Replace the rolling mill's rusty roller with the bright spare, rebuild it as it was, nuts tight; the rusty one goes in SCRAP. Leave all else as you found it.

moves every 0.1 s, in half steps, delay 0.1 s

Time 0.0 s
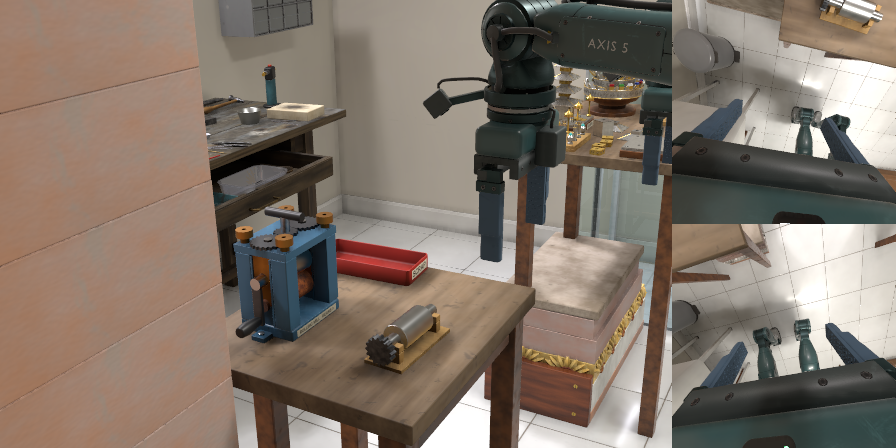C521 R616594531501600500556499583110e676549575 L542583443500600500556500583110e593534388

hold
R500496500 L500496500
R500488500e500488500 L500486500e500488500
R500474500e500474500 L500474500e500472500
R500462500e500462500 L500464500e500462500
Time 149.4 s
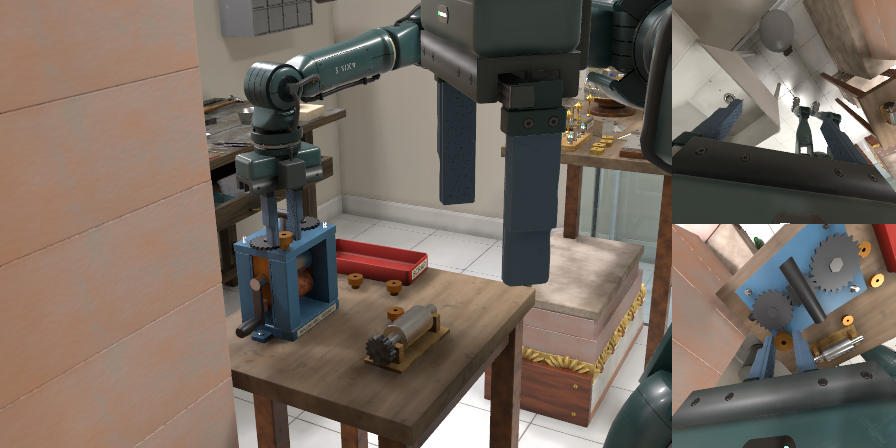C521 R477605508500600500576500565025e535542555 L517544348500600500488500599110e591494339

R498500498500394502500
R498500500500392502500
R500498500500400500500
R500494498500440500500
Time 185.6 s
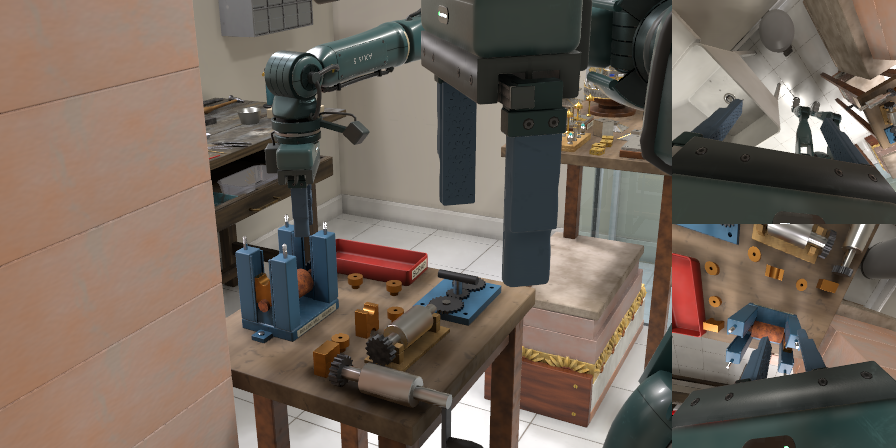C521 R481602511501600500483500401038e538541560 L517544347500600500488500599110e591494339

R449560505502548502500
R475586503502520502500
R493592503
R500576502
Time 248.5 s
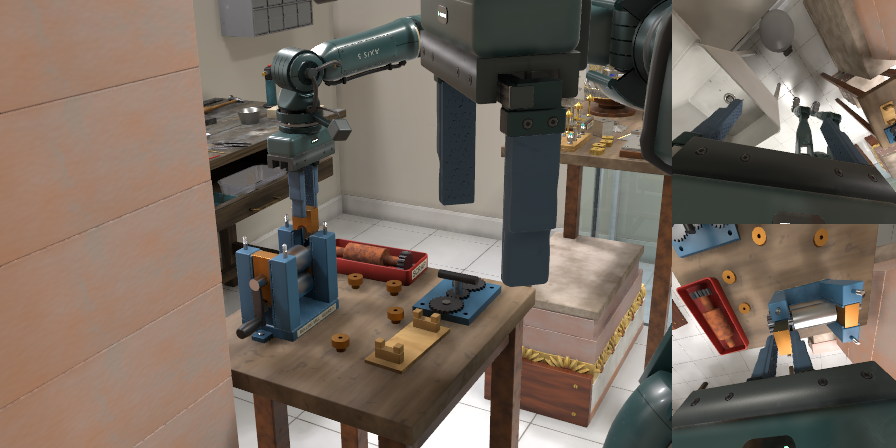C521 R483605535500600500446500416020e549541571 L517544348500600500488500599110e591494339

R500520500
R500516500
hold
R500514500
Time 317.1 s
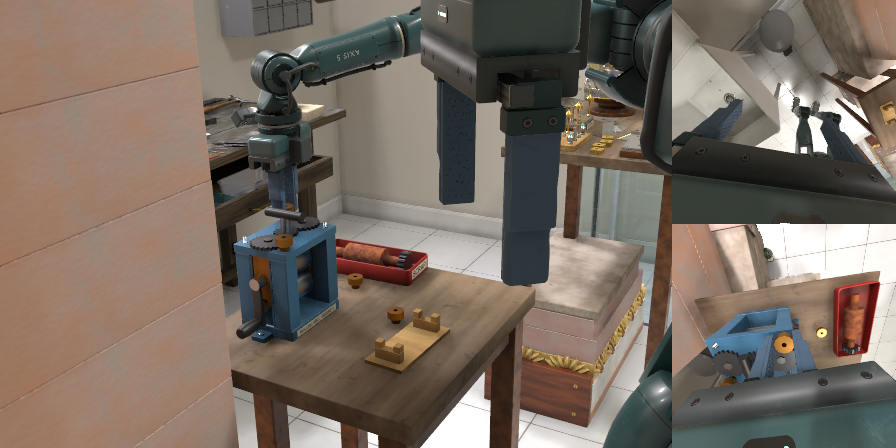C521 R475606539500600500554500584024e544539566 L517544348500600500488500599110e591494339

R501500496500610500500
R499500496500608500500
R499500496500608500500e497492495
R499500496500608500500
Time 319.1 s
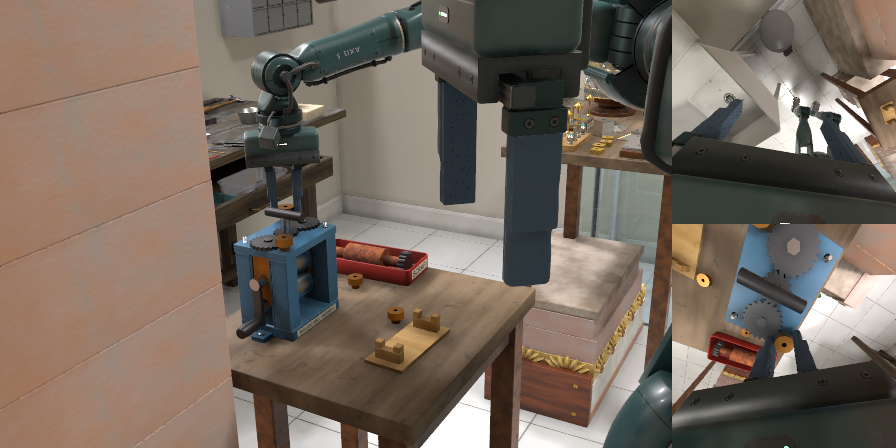C521 R475606539500600500401500488024e544537566 L517544347500600500488500599110e591494339

R498500502502608500500
R498500500500610500500
R498500500500584500500
R498500500500540500500
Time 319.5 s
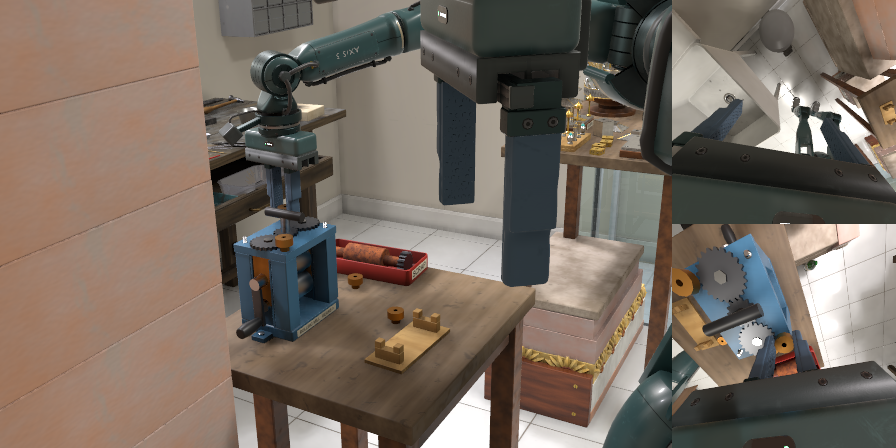C521 R475606539500600500424500565024e544537566 L517544348500600500488500599110e591494339

hold
hold
R500498500500500500510
R500498500500500500509
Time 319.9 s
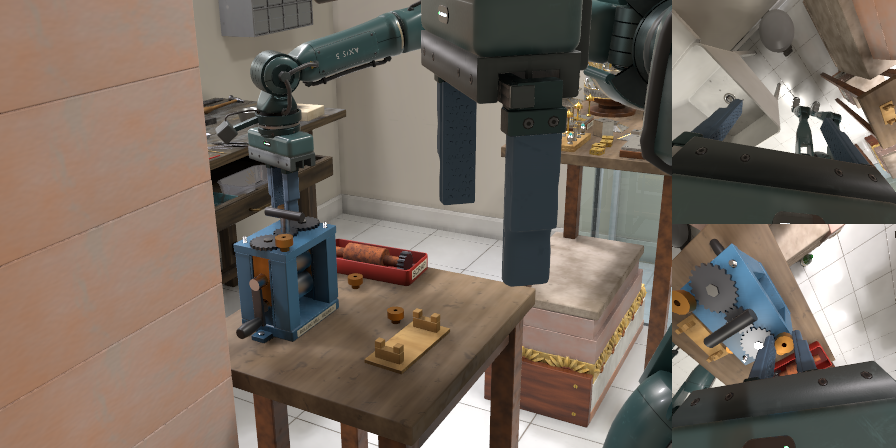C521 R475606539500600500436500577024e544537566 L517544348500600500488500599110e591494339

hold
hold
R500502500500492500500
R500502500500454500500e498492498
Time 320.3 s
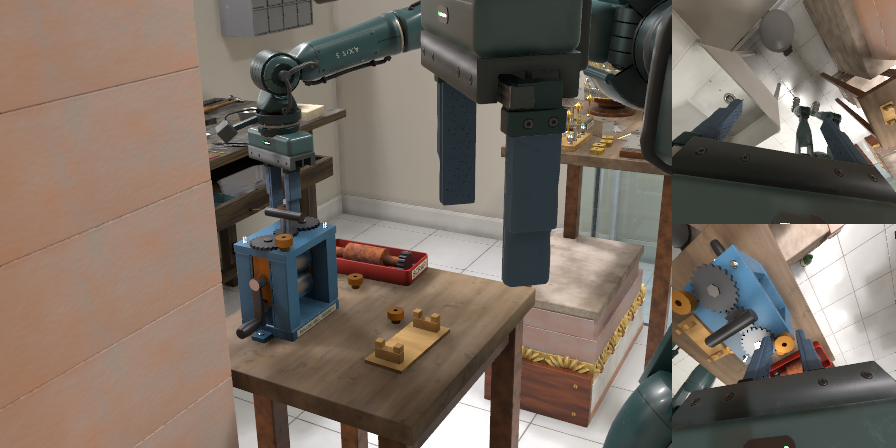C521 R475606539500600500436500577033e544537566 L517544348500600500488500599110e591494339

R500500500500414500500
R500498500500396500500
R500500500500392500500
R500502502500394502500
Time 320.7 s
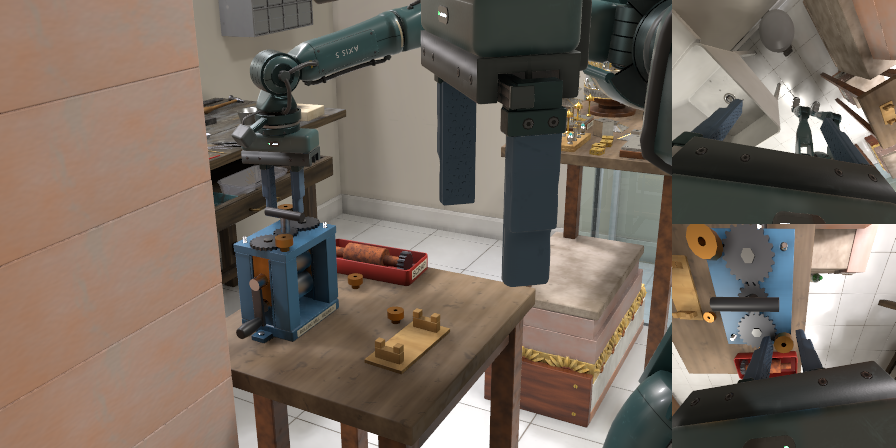C521 R475606539501600500403501523033e544536566 L517544348500600500488500599110e591494339

R500502500500392500500
R500500500502392500500
R500500500502392500500
R500500500500394500500
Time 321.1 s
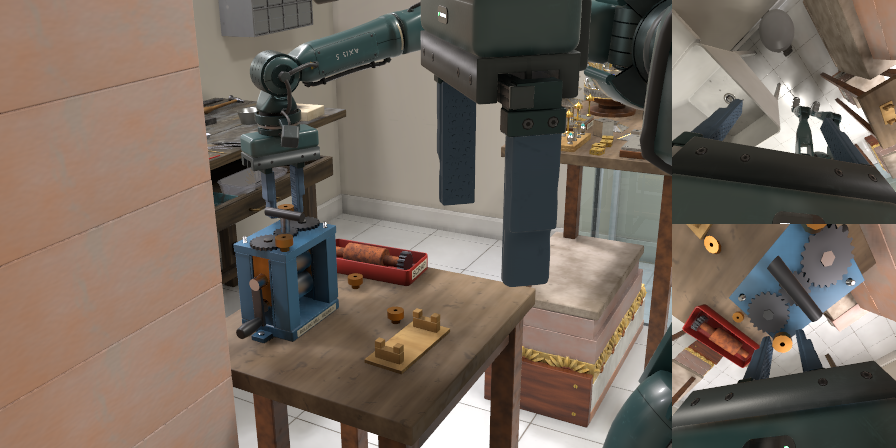C521 R475606539500600501417501444033e544538566 L517544348500600500488500599110e591494339

R500500500498394500500e502494500
R500500502500394500500
R500498500500392500500
R500500498500394500500
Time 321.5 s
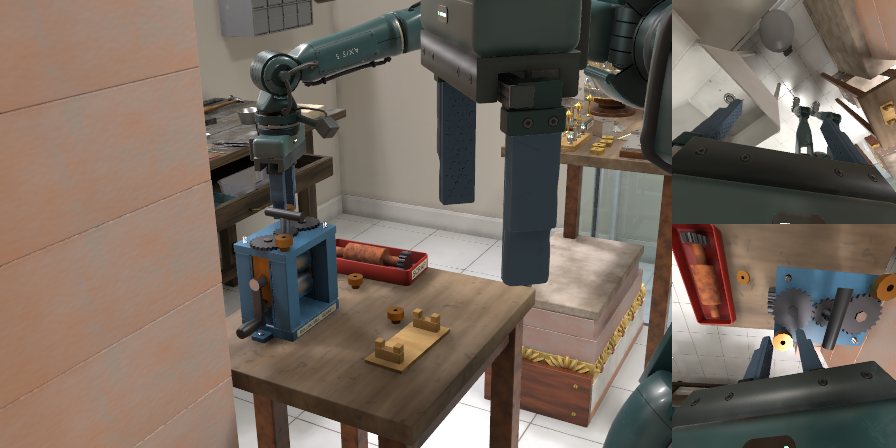C521 R475606539500600500474500403033e544537566 L517544348500600500488500599110e591494339

R500500500500392500500
R500502500500392500500
R500500500500394500500
R500500502500394500500
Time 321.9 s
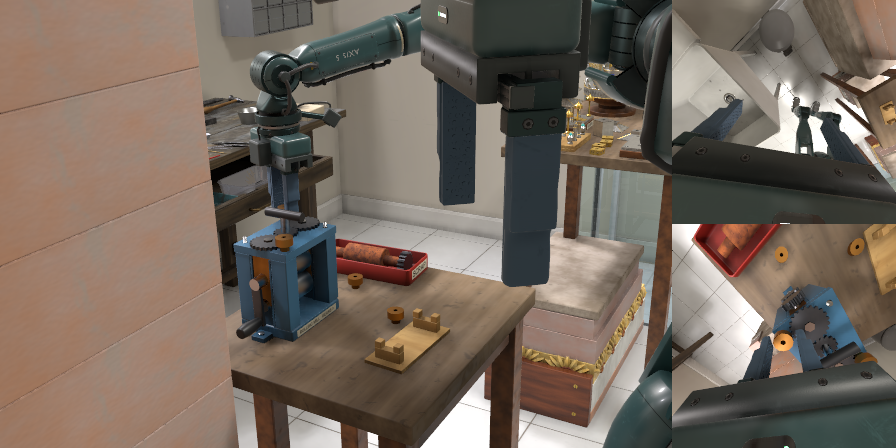C521 R475606539500600500562500421033e544538566 L517544348500600500488500599110e591494339

R500500502500394500500
R500500500500394500500e502496500
R500500500500392500500
R500500500500390500500
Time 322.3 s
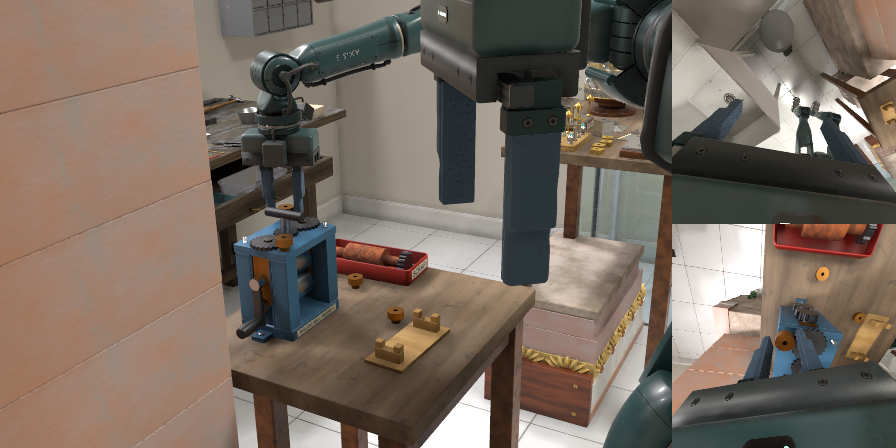C521 R475606539500600500600500492033e544539566 L517544348500600500488500599110e591494339

R500500500500394500500
R500500500500394500500
R500500500500392500500
R500500500500392500500
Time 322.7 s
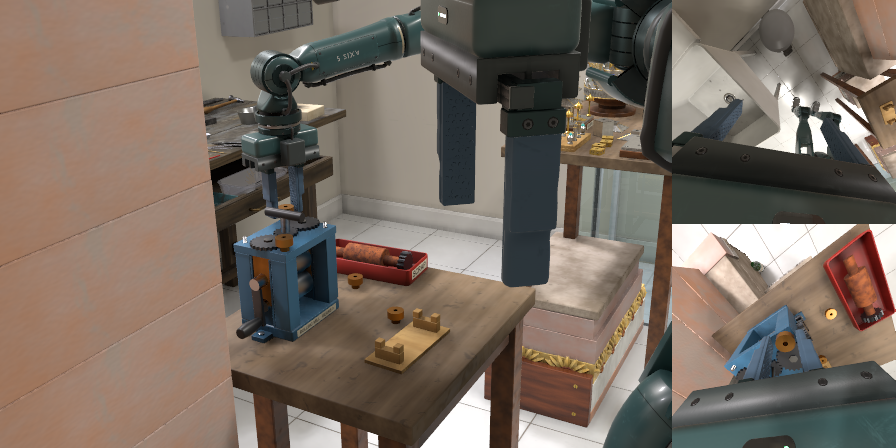C521 R475606539500600500574500567033e544539566 L517544348500600500488500599110e591494339

R500500500500394500500e498496498 Le500500502
R500500500500394500500
R500498500500400500500
R502500500500438500500
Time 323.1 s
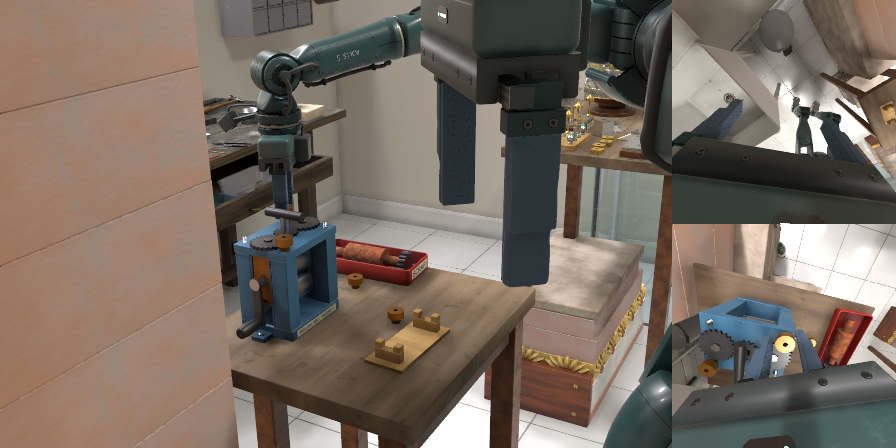C521 R475606539500600500502500600033e544539566 L517544348500600500488500599110e591494339

R500502500500478500500
hold
hold
R500498500500500500467
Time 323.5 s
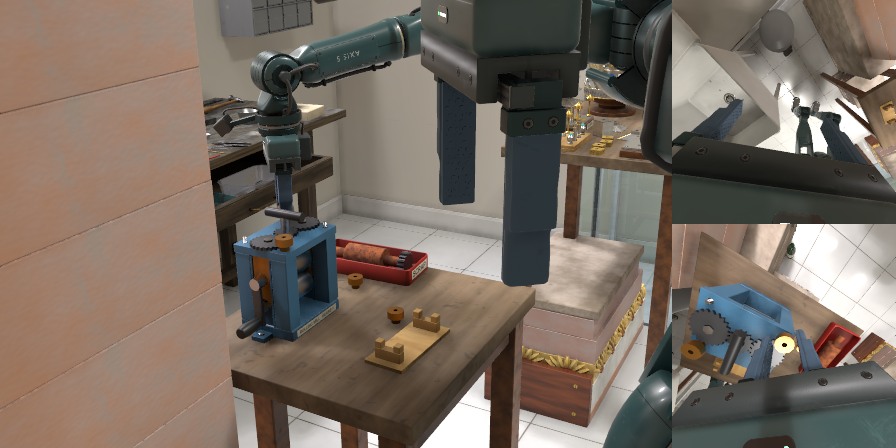C521 R475606539500600500483500599033e544540566 L517544348500600500488500599110e591494339

hold
hold
R500500498
R500500498500508500500
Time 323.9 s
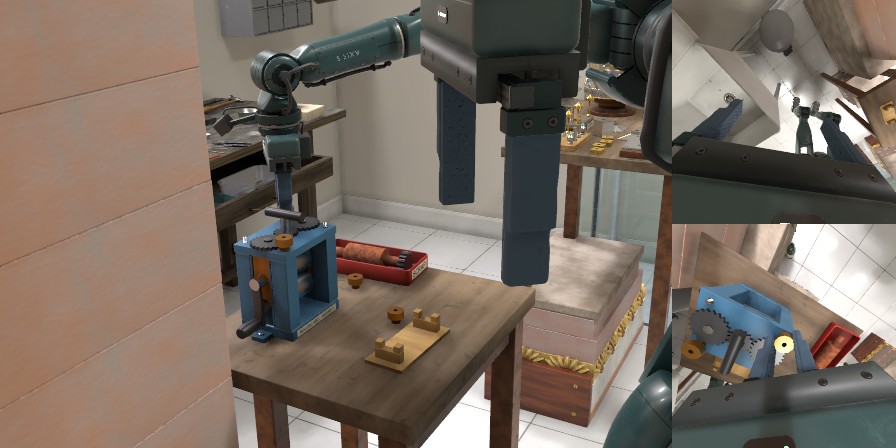C521 R475606539500600500483500599025e544540566 L517544348500600500488500599110e591494339

R500500498500546500500
R500500498500586500500
R500500498500604500500
R500500498500608500500e498492498 Le500500502
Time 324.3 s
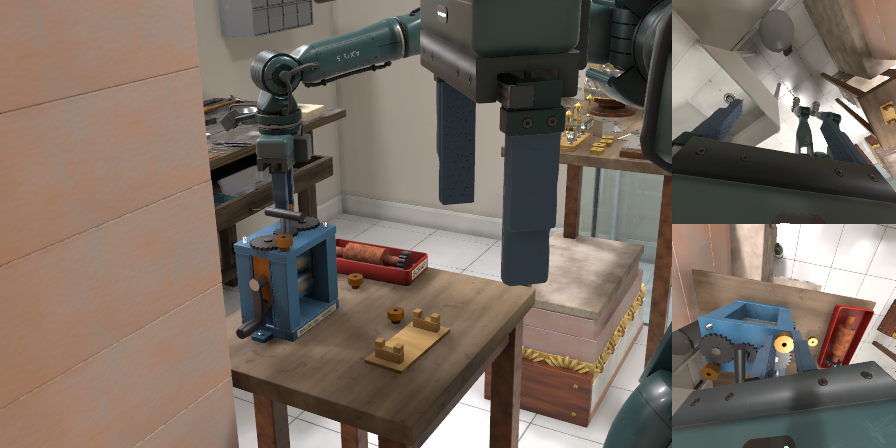C521 R475606539500600500527500596024e544540566 L517544348500600500488500599110e591494339

R500500498500606500500
R501500496500608500500
R501500496500610500500
R499500496498608500500
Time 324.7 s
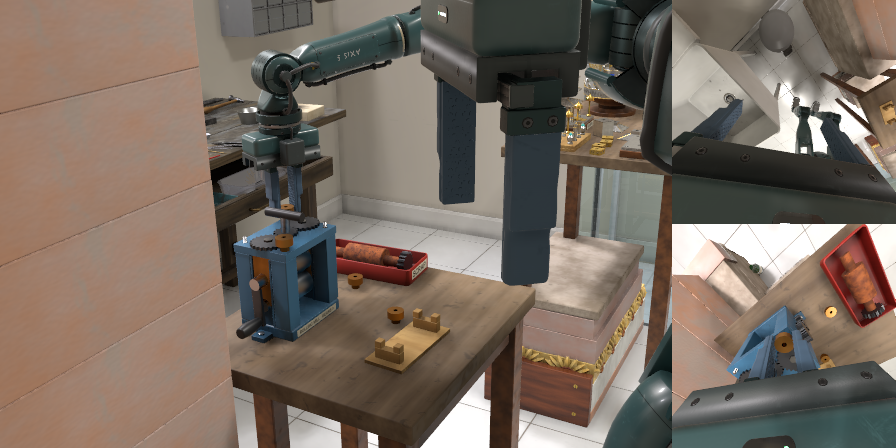C521 R475606540500600500584500554024e544539566 L517544348500600500488500599110e591494340

R499500496498608500500
R499500496498608500500e498496498
R497500495498608500500
R497500495500608500500
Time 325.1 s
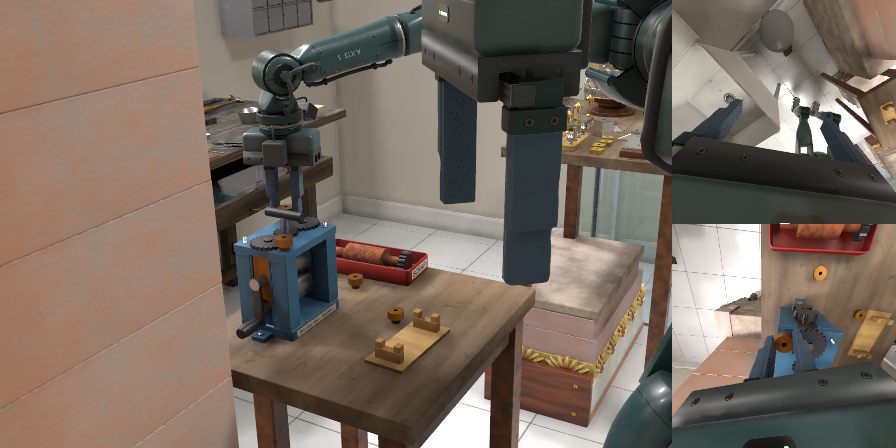C521 R475606540500600500597500476024e544539566 L517544348500600500488500599110e591494340

R497500495500608500500
R495500495500608500500
R495500495500608502500e498494498
R494500497500608502500 Le499506496
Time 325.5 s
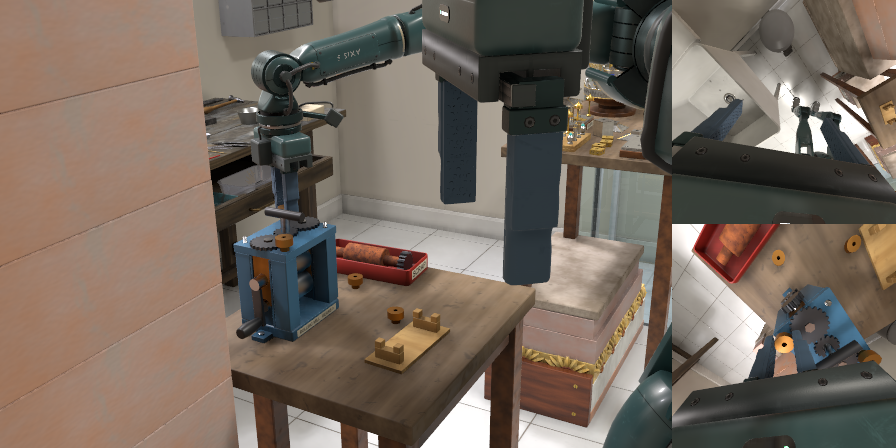C521 R476606539501600501539500408024e544539566 L517544348500600500488500599110e591494340

R494500497500608502500
R494500497500608502500e498494498
R494500499500608502500
R494500499500608502500
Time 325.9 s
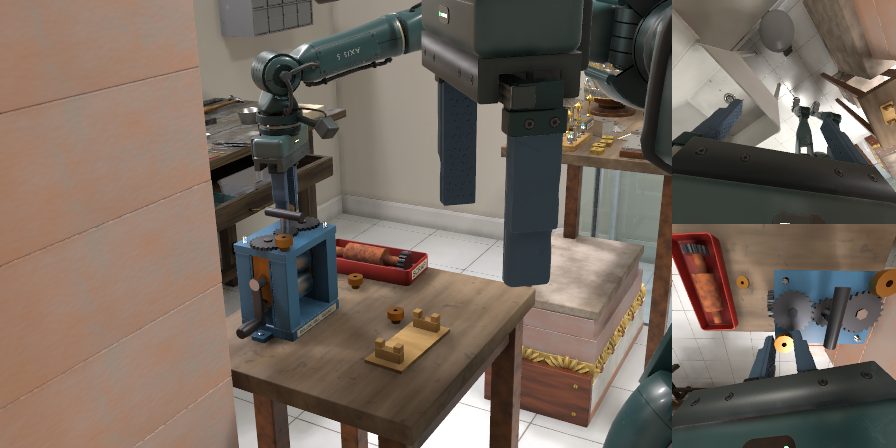C521 R476606539501600500459500409024e544538566 L517544348500600500488500599110e591494339

R494500499502608502500
R494500499502608502500
R494500499500610502500
R496500501500610500500e498496498
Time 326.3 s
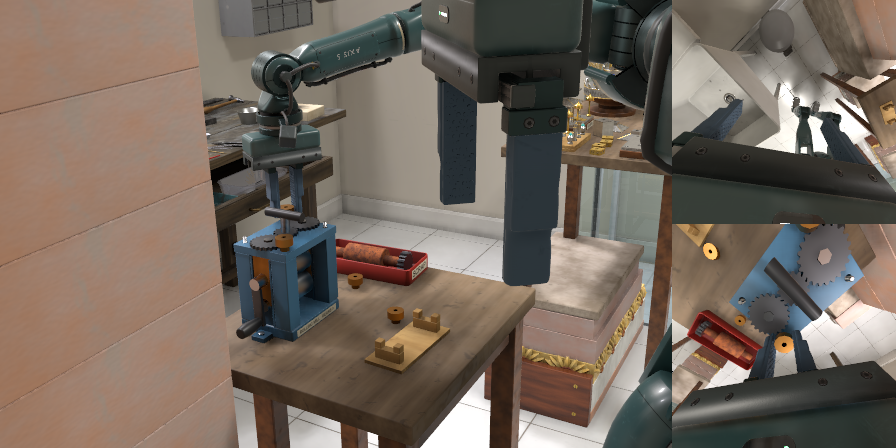C521 R475606539501600500405501468024e544538566 L517544348500600500488500599110e591494339

R496500501500608500500
R496500501500606500500
R498500502500606500500
R498500500500602500500e498492498
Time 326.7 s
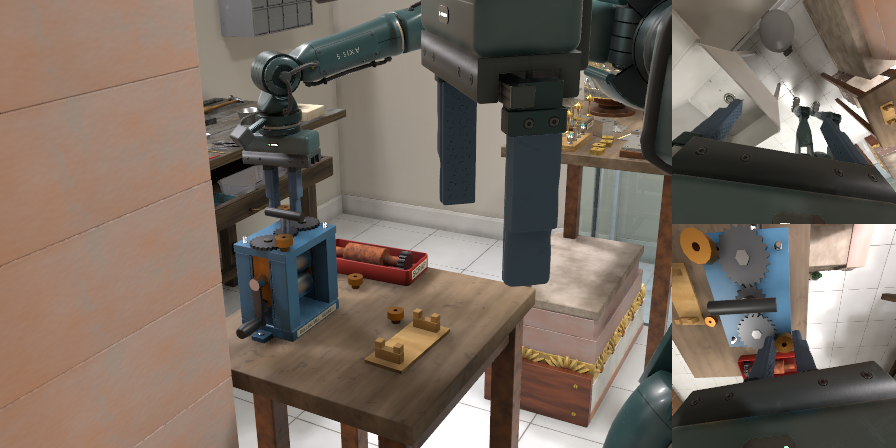C521 R475606539500600500412500547024e544537566 L517544348500600500488500599110e591494339

R498500500500564500500
hold
hold
R500500500500500500500
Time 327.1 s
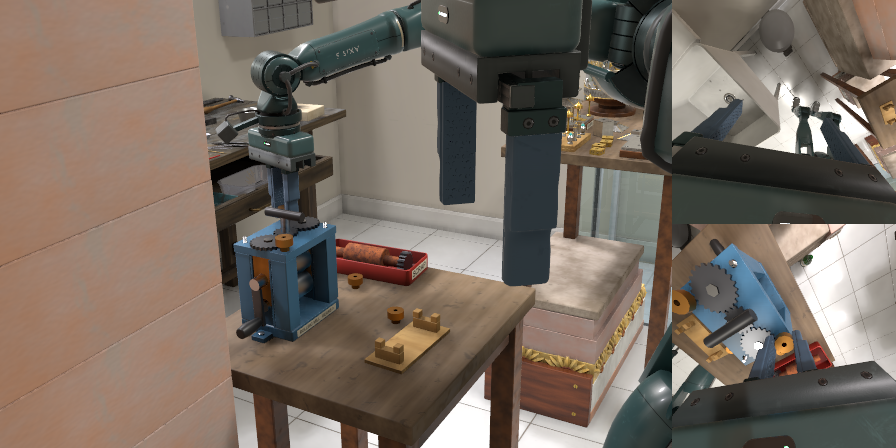C521 R475606539500600500436500577024e544536566 L517544348500600500488500599110e591494339

hold
R500500500500500500510
R500500500500500500509
hold
hold
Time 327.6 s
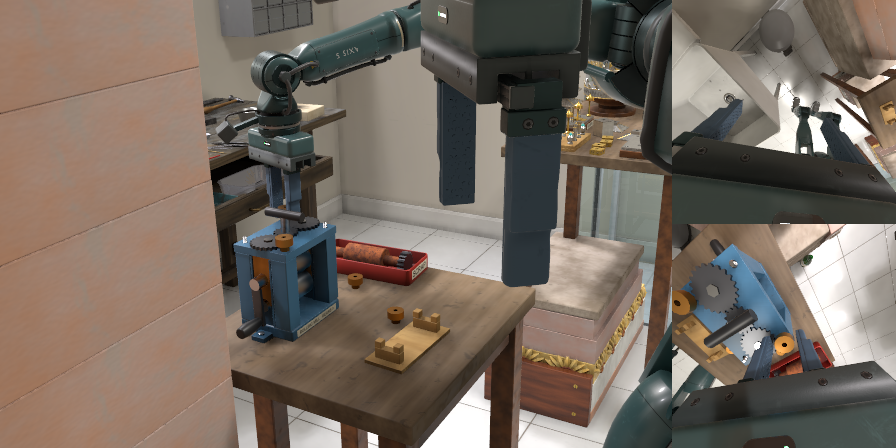C521 R475606539500600500436500577033e544536566 L517544348500600500488500599110e591494339

R500500500500492500500
R500500500500454500500
R500500500500414500500
R500502500502396500500
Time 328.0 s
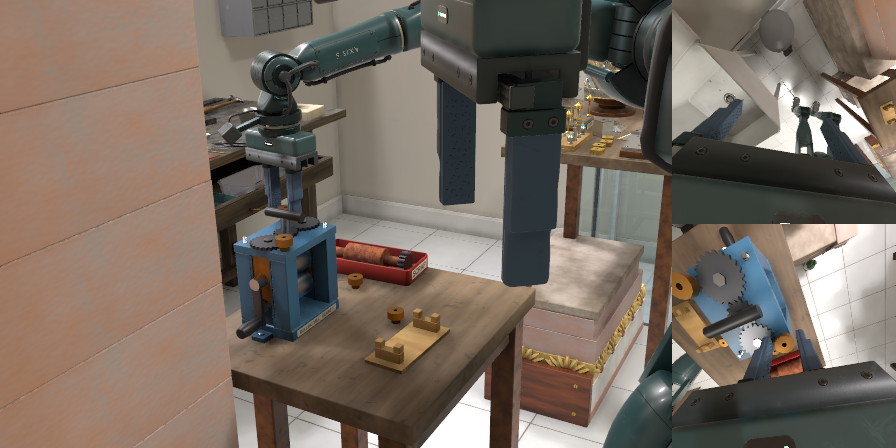C521 R475606539500600500420500560033e544536566 L517544348500600500488500599110e591494339

R500500500502392500500
R500500500500392500500
R500500502500394500500
R500500502500392500500e502496500
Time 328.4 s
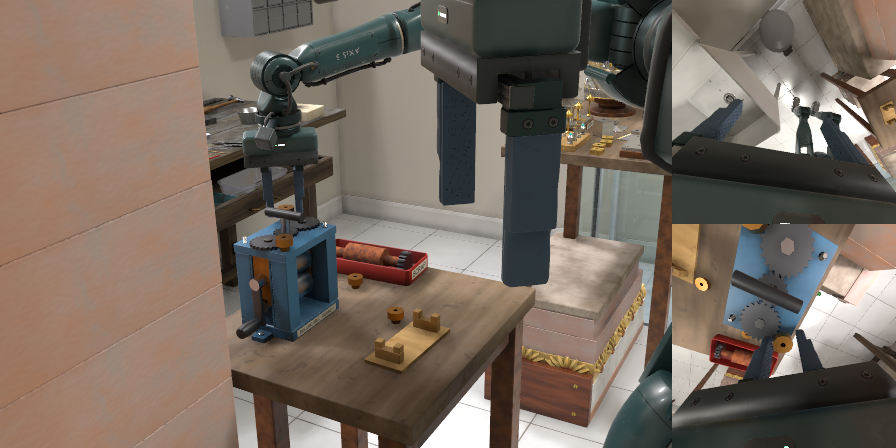C521 R475606539500600500402500482033e544537566 L517544348500600500488500599110e591494339

R500500500500392500500
R500500498500392500500
R500500500500394500500
R500500502500392500500
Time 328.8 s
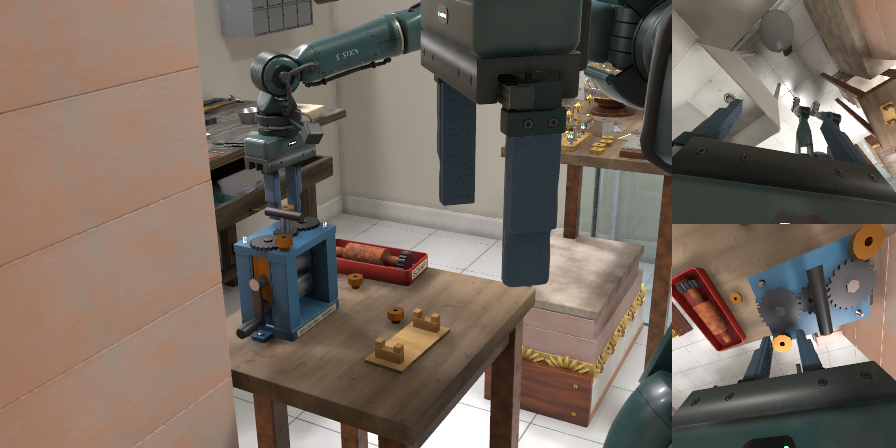C521 R475606539500600500446500416033e544538566 L517544348500600500488500599110e591494339

R500500500500394500500
R500500500500392500500
R500500500500392502500e500494500
R500500500500394502500
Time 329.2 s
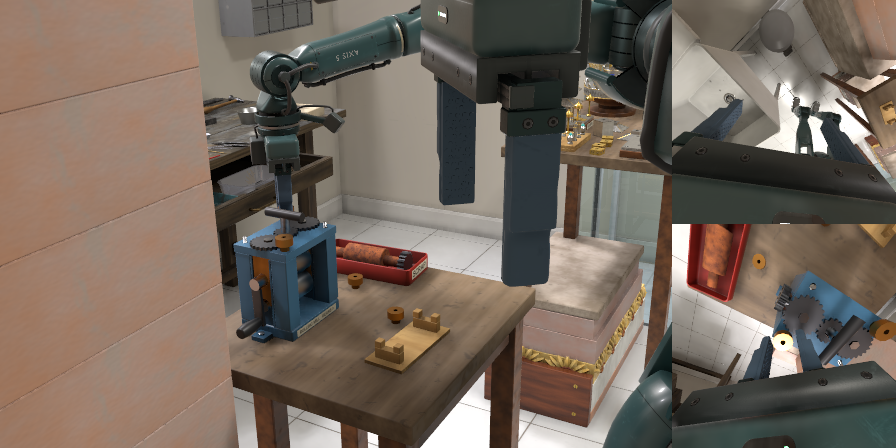C521 R475606539500600500525500403033e544539566 L517544348500600500488500599110e591494339

R500500500500392500500
R500500500500392500500
R500500500500394500500
R500500500500392500500
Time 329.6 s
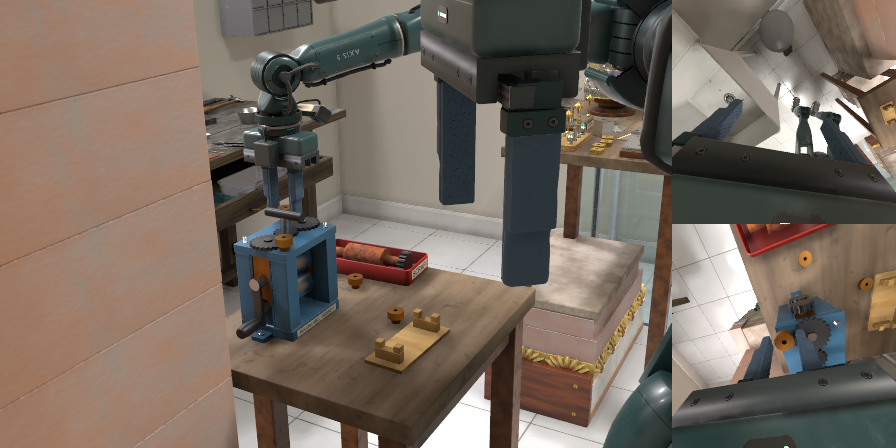C521 R475606539500600500588500452033e544538566 L517544348500600500488500599110e591494339

R500500500500392500500
R500500500500392500500
R500500500500394500500e500494498
R500500500502392500500
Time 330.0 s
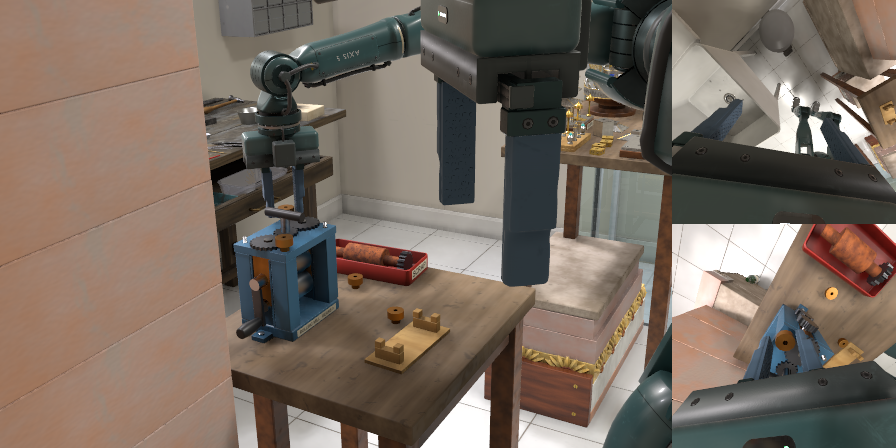C521 R475606539500600500595500533033e544539566 L517544348500600500488500599110e591494339

R500500500500394502500
R500500500500394500500
R500500500500392500500
R500500500500392500500
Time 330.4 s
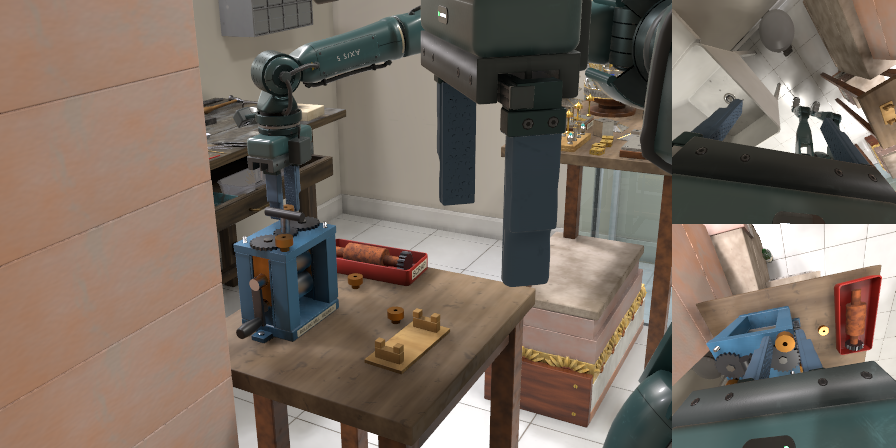C521 R475606539500600500550500586033e544539566 L517544348500600500488500599110e591494339

R500500502502402500500
R500500500500438500500
R500500498500478500500
hold
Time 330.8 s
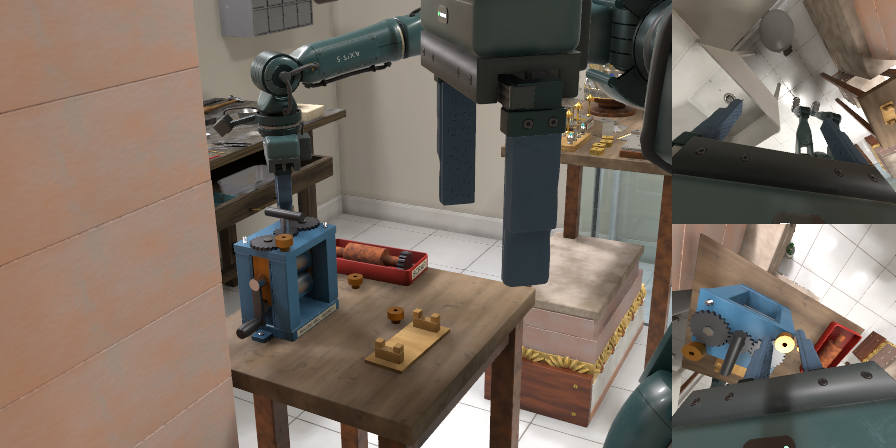C521 R475606539500600500484500599033e544540566 L517544348500600500488500599110e591494339

hold
R500500500500502500467
hold
hold
